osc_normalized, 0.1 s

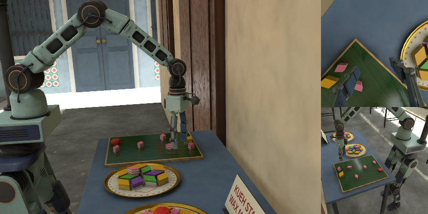R 596 -52 84, -1 -1 -100, -47 -88 1, 82. Base. Camera 489 -1303 524, 3 97 -24, 100 -5 -5

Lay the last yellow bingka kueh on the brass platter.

[0.048, 0.130, -0.003, -0.004, 0.008, -0.018, -0.19, 0.000, 0.000, 0.000]
